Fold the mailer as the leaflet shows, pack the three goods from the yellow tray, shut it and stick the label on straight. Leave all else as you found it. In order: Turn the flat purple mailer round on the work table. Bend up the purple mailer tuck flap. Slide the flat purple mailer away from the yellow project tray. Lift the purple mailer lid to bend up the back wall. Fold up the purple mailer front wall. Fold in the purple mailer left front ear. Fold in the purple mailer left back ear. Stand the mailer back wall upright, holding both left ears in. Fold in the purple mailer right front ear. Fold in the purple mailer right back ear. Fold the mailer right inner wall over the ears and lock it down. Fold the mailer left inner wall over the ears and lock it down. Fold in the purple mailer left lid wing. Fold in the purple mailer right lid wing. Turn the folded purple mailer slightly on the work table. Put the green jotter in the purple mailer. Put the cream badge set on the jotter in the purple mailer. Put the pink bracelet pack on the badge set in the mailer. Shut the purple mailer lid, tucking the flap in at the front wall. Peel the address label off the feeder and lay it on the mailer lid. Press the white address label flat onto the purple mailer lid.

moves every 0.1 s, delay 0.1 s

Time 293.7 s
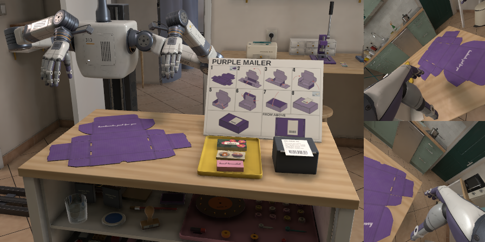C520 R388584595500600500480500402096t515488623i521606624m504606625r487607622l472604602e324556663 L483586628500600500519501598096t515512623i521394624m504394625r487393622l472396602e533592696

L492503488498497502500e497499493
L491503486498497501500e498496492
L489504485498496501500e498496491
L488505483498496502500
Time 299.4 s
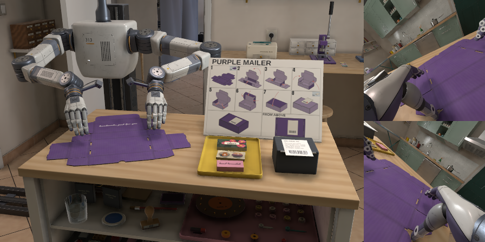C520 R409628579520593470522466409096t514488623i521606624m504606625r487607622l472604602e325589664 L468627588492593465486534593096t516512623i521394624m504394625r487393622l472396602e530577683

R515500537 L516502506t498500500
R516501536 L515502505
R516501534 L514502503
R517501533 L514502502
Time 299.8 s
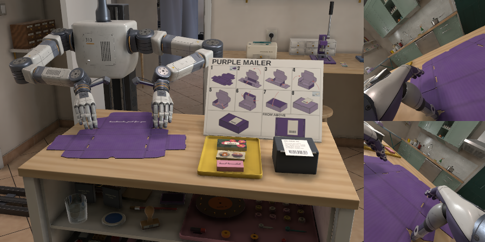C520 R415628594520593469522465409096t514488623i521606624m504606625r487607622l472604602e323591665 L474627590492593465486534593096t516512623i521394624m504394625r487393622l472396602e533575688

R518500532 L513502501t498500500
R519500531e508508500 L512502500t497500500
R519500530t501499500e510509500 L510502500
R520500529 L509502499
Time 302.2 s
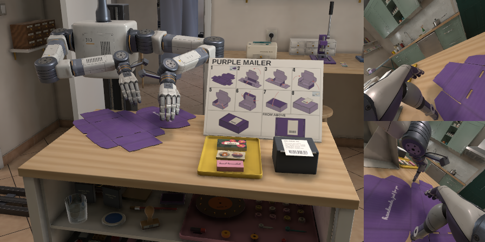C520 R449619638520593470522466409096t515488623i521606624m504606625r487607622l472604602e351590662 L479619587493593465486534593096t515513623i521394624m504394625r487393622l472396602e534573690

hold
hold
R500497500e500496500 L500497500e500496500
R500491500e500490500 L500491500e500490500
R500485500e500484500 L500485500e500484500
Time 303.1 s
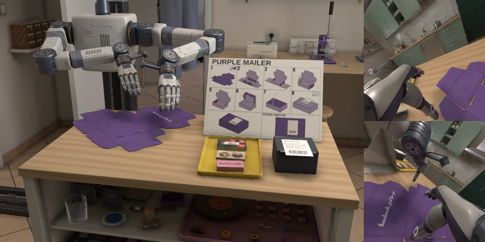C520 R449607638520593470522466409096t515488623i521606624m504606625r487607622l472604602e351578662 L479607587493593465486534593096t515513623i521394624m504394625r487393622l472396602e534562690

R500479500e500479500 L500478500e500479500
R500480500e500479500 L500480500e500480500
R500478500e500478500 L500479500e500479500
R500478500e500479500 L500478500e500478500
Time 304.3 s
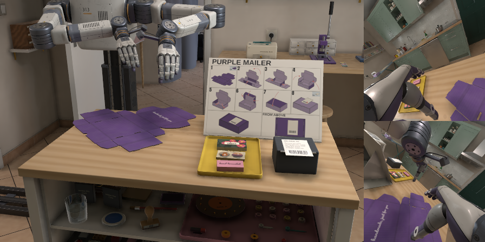C520 R449580638520593470522466409096t515488623i521606624m504606625r487607622l472604602e351551662 L479580587493593465486534593096t515513623i521394624m504394625r487393622l472396602e534535690

R500489500e500486501 L500489500e500483500
R500495500e500492501 L500495500
Re501499501
hold
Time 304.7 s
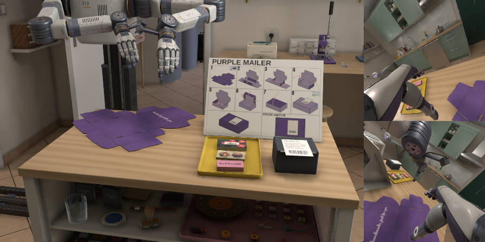C520 R449577638520593470522466409096t515488623i521606624m504606625r487607622l472604602e351547662 L479577587493593465486534593096t515513623i521394624m504394625r487393622l472396602e534530690

hold
hold
hold
B500504497
R500499500 B500510491
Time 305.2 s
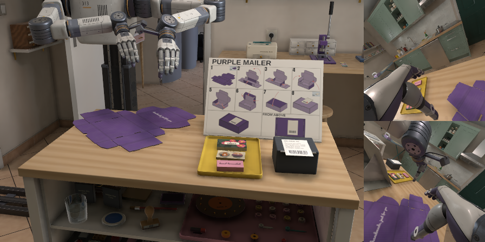C520 R449577638520593470522466409096t515488623i521606624m504606625r487607622l472604602e351547662 L479577587493593465486534593096t515513623i521394624m504394625r487393622l472396602e534530690

B500519483
B500527476
B499535469
B498542463
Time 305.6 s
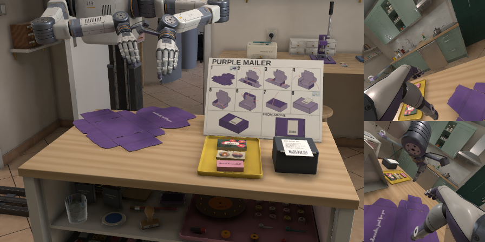C520 R451577634518593469517466408096t515488623i521606624m504606625r487607622l472604602e354547663 L478577581491593465491534594096t515513623i521394624m504394625r487393622l472396602e538530682

B497549458
B495555453
B492560448
B489563445
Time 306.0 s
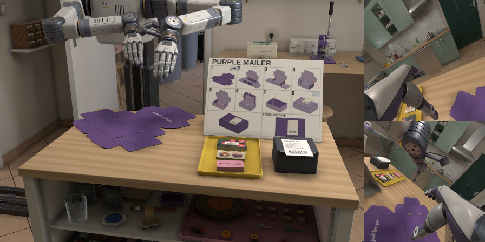C520 R458577624513593466503466406096t515488623i521606624m504606625r487607622l472604602e368547668 L477577567486593467505534594096t515513623i521394624m504394625r487393622l472396602e552530657

B487567442
B483568441
B479567441
B477566441
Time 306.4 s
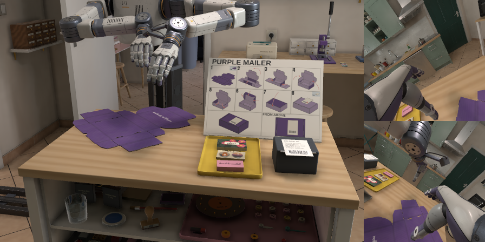C520 R465577617508593465488466407096t515488623i521606624m504606625r487607622l472604602e380547673 L475577558481593470520534592096t515513623i521394624m504394625r487393622l472396602e561530638

B475564442
B473560444
B472556446
B472550451
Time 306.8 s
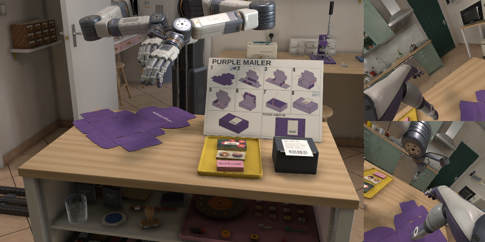C520 R474577612501593464471466411096t515488623i521606624m504606625r487607622l472604602e404547684 L473577552475593474537534587096t515513623i521394624m504394625r487393622l472396602e573530611

B472545455
B475538461
B478531466
B481524473
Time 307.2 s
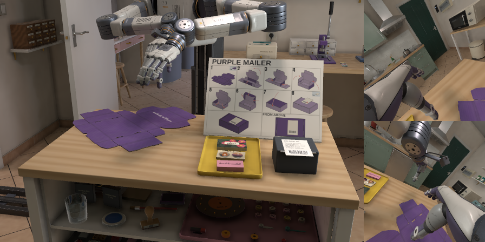C520 R480577611497593464461466415096t515488623i521606624m504606625r487607622l472604602e416547689 L472577552472593477546534582096t515513623i521394624m504394625r487393622l472396602e577530600

B485518480
B491512487
B496505494
hold
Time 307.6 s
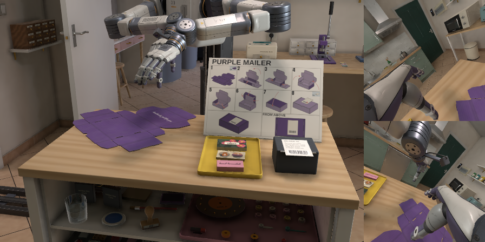C520 R482577611495593464456466417096t515488623i521606624m504606625r487607622l472604602e424547693 L471577552471593478551534579096t515513623i521394624m504394625r487393622l472396602e579530594

hold
hold
hold
hold
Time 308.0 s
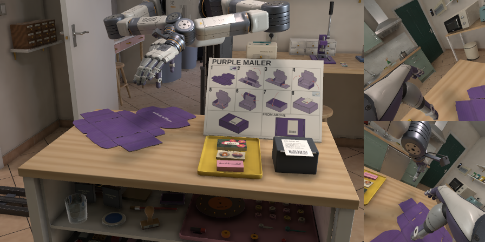C520 R481577611495593464456466417096t515488623i521606624m504606625r487607622l472604602e424547694 L470577553471593478551534579096t515513623i521394624m504394625r487393622l472396602e579530594

hold
R500501501500500499500
R502504502501499497500
R506507503503498494500
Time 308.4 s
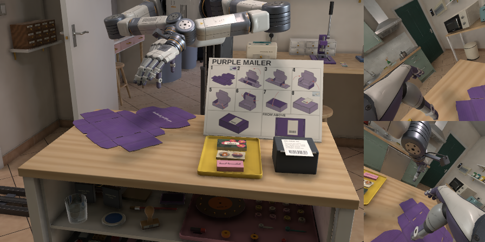C520 R482578612497594465456467416096t515488623i521606624m504606625r487607622l472604602e424548694 L470577552471593478551534579096t515513623i521394624m504394625r487393622l472396602e579530594

R509510505504498491500e498504503
R511512507505498488500e496504505
R513514509506497486500e495507507
R517515511507497483500e495509508
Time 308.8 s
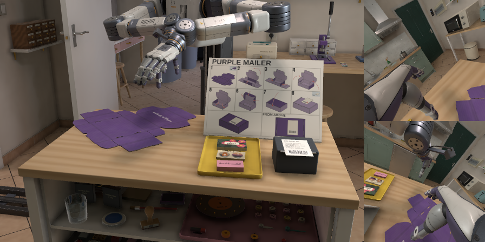C520 R487583615513595472455481413096t515488623i521606624m504606625r487607622l472604602e423550696 L470577552471593478551534579096t515513623i521394624m504394625r487393622l472396602e579530594

R520515514508497479500e495511509
R523513517509498476500e494513511
R526511519510498474500e494514512
R528507521511498472500e494514513
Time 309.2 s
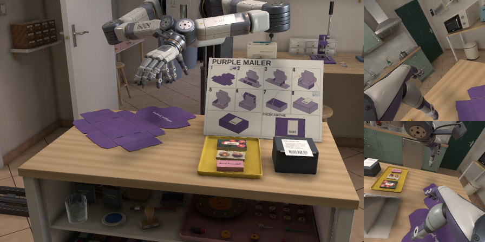C520 R498588623545588486456508411096t515488623i521606624m504606625r487607622l472604602e420556700 L470577552471593479551534579096t515513623i521394624m504394625r487393622l472396602e579530594

R530503523512499468500e493515515
R530498524513501466500e493515516
R529492525514502464500e494516517
R526485524516503463500e495517518
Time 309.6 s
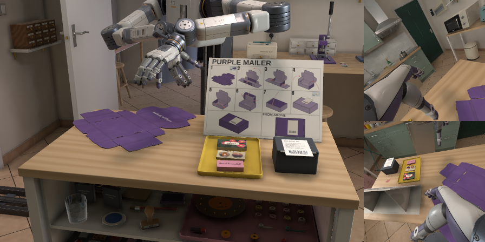C520 R512586634581558501469545416096t515488623i521606624m504606625r487607622l472604602e417562707 L470577552471593478551534579096t515513623i521394624m504394625r487393622l472396602e579530594

R523479523518504462500e495517519
R519474520519505461500e495516520
R513470517520507460500e496516521
R506467513521508460500e496516522
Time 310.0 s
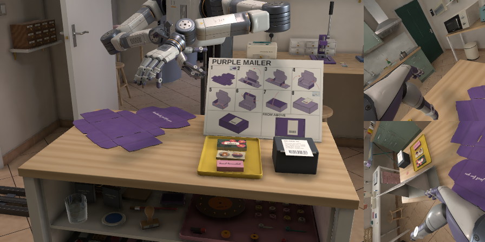C520 R521574643600505503498577436096t515488623i521606624m504606625r487607622l472604602e415569715 L470577552471593479551534579096t515513623i521394624m504394625r487393622l472396602e579530594

R499466509523509459500e497516522
R491466503524510459500e498516523
R483468498525510459500e499516523
R476472494527511459500e499515524
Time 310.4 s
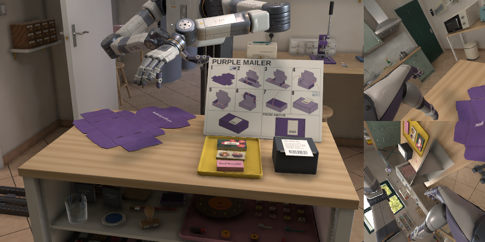C520 R518559644589457484534585461096t515488623i521606624m504606625r487607622l472604602e414574722 L470577552471593479551534579096t515513623i521394624m504394625r487393622l472396602e579530594

R469479490529512459500e500515525
R463487488530513460500e501515525
R459496487530513460500e502515526
R457506486531513461500e503514526
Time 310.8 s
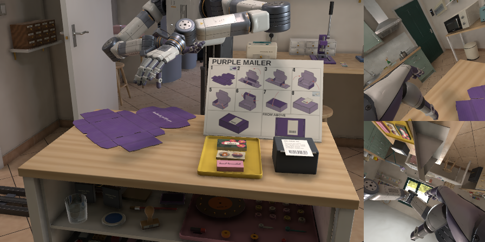C520 R500550637542432440579560487096t515488623i521606624m504606625r487607622l472604602e413581735 L470577552471593479551534579096t515513623i521394624m504394625r487393622l472396602e579530594

R457516487532512462500e503512525
R458526490533512463500
R460535494534512464500
R465542499534511466500
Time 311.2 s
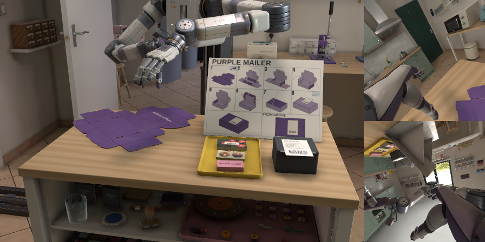C520 R481561630498461408598517490096t515488623i521606624m504606625r487607622l472604602e414585745 L470577552471593479551534579096t515513623i521394624m504394625r487393622l472396602e579530594

R470548505534510467500e503507525
R477550511534509469500e504506524
R485551516533508471500e504506523
R492550520532507472500e504504521
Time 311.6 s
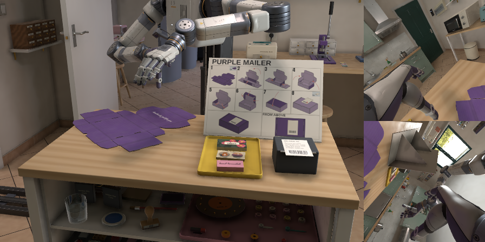C520 R470584634479517404595481476096t515488623i521606624m504606625r487607622l472604602e415588756 L470577552471593478551534579096t515513623i521394624m504394625r487393622l472396602e579530594

R498547524530506473500e504504519
R503541526528504475500e503502518
R508537528526502477500e503502516
R511531528524501479500e502500514
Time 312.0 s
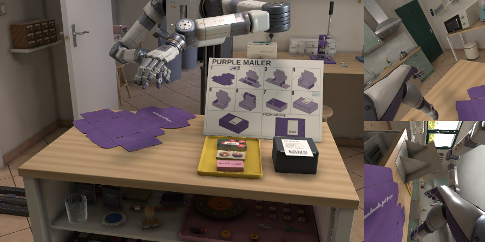C520 R470605645488562422583463458096t515488623i521606624m504606625r487607622l472604602e416589764 L470577552471593479551534579096t515513623i521394624m504394625r487393622l472396602e579530594

R513525527522501480500e502500512
R514520526520500482500e501500510
R515515525518499483500e501500509
R514511522516499485500e501499508
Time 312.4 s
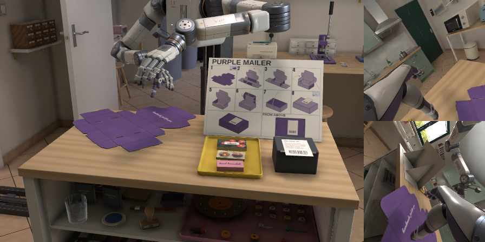C520 R477615658507583445572457445096t515488623i521606624m504606625r487607622l472604602e417589769 L470577552471593479551534579096t515513623i521394624m504394625r487393622l472396602e579530594

R513508520514499487500e501499506
R512506518512499488500e500499505
R511504515510499490500e500500505
R509503512508499492500e500499504
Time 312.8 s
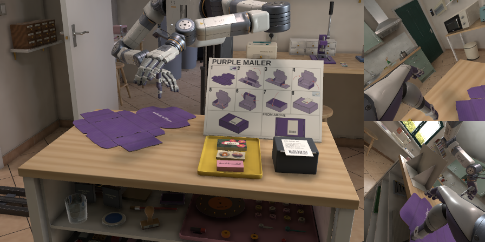C520 R482617666522589460566456439096t515488623i521606624m504606625r487607622l472604602e417589771 L470577552471593479551534579096t515513623i521394624m504394625r487393622l472396602e579530594

R507502510506499493500e500499503
R505501507505499495500e500500502
R503500504503499497500
R502500502
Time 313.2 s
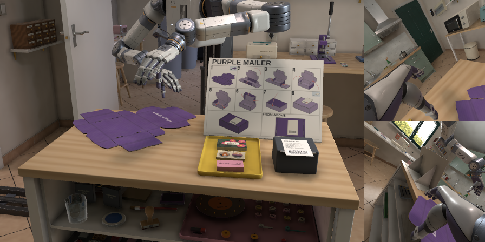C520 R485618670530590468563456436096t515488623i521606624m504606625r487607622l472604602e417589772 L470577552471593478551534579096t515513623i521394624m504394625r487393622l472396602e579530594

hold
R500500500
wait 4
Ri499500500m500493500r500499500
Ri497500500m500467494r500480501l501492504
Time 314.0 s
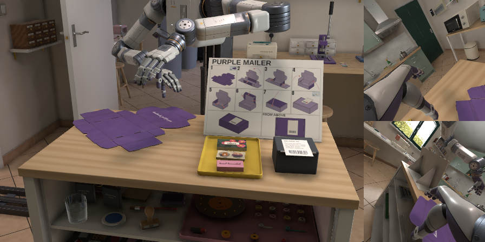C520 R485618670530590468563456436096t515488623i521606624m504605625r487606622l472604602e417589772 L470577552471593478551534579096t515513623i521394624m504394625r487393622l472396602e579530594

Ri495500500m501445473r501448487l503463506
Ri495500500m502450457r502438457l507439486
Rm502473461r502459447l506447460
Rr502486461l505474456
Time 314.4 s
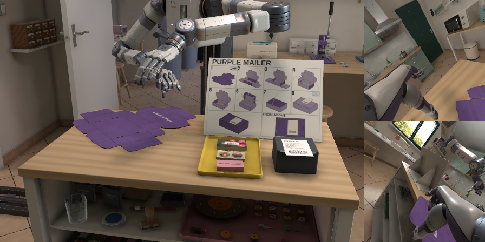C520 R485618670530590468563456436072t515488623i515605624m506545585r489541583l478543589e417589772 L470577552471593478551534579096t515513623i521394624m504394625r487393622l472396602e579530594

Rm500498493r501499488l501496474
Rm500499495r500500498
Rr500500498
Rt500504501i500496501m500500497r500500496l500500496 Lt500495502i500502501m500502500r500502500l500502501
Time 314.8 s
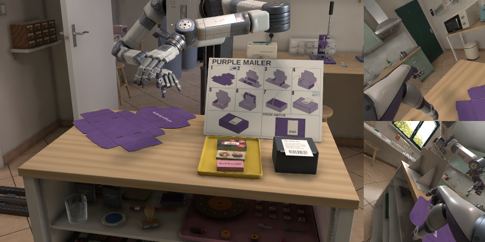C520 R485618670530590468563456436071t515488623i515605624m506544576r490540569l479539563e417589772 L470577552471593478551534579096t515513623i521394624m504394625r487393622l472396602e579530594

Rt500515501i500483499r500500497 L501505507500505498500t500485502i500512501m500512500r500512500l500509505
R500501500t500516499i500483497 L503511516500512496500m500512500r500512500
R500502500t500513496i500486491 L505515521500516495500i500510500m500512500r500511500l501507503
R500503500t500510490i501487484 L506515522500517495500t500497501i500500501m500499500r500503500
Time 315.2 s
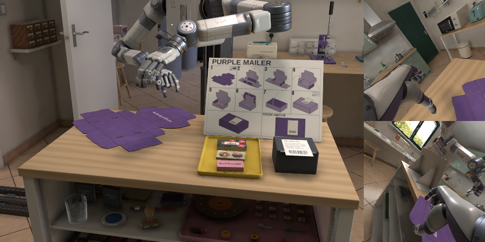C520 R485618670530590468563456436047t515503623i515588622m506544575r490540566l479539560e417589772 L471580557473594482561532573080t515500625i521406625m504405625r488404622l472404607e581530594

Rt501511484i501489487 L505515522500517495500t500508498i500499500m500501500r500501500l500502501
R500502500t501510487i500497493 L504516523500518495500t500503498i500502500m500502500r500502500
R500502500t500505492i500498498 L505516522500518495500t500490501i500508500m500506500
R500502500t500503497 L505516522501518495500t500502500i500499500m500501500r500501500
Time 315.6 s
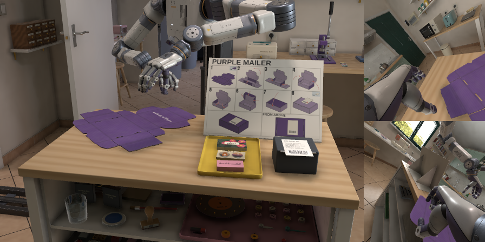C520 R485620670530590468563456436028t516517607i516577608m506544575r490540566l479539560e417589772 L473588568476597489581526552075t515499625i521409626m504409625r488408622l472408608e585529597

R500502500t500501499i501496499m500500499 L504515523501517494500t500499499i500500499m500501500
R500502500501501499500t500499500i500499500 L504516523500517494500t500503498i500499499
R500502500t500501500 L504516523500517495500t500500499
R500502500500500500500 L505516523500518495500t500495501i500503501m500502500
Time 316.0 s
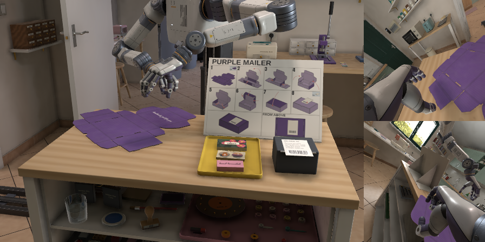C520 R485620670531590469562456435026t516517607i516574607m506544574r490540566l479539560e418589773 L475595578482598495594518530074t515499624i521410625m504410625r488408622l472407608e585529597

R500503500i500501500m500500501 L505515523500518495500t500498500i500499500m500499500
L504516522500517494500i500499500m500499500
R500502500 L504516522500517494500m500499500
R500502500 L504516523500518494500
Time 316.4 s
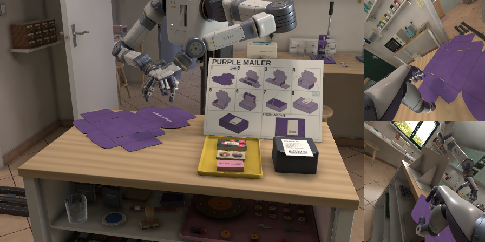C520 R485621670531590469563456435025t516519606i516575607m506544575r490540566l479539560e418589773 L477601588490599499599510505072t515496624i521409625m504409625r488408622l472407608e584530596

R500502500 L505516523500518495500
R500502500 L504516523500517495500
R500502500 L504516523500517494500
R500502500 L504516523500517494500
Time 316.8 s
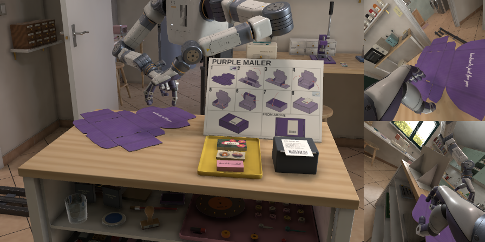C520 R485622670531590469563456435025t516519606i516575607m506544575r490540566l479539560e418589773 L479607597496600500598504483073t515497624i521409625m504409625r488408622l472407608e581532595

R500502500 L504516523501517494500
R500502500 L505515522501517495500
R500502500 L505516523500518495500e484504494
R500502500 L504516523500517495500
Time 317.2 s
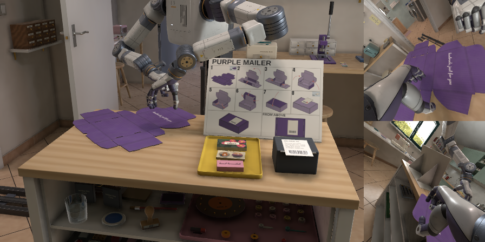C520 R485623670531590469563456435025t516519606i516575607m506544575r490540566l479539560e418589773 L481615608506600501589495455073t515497624i521409625m504409625r488408622l472407608e574535592

R500502500 L503515523500517494500
R500502500 L504516523500517494500
R500502500 L504516524500517495500
R500502500 L505516523500517495500
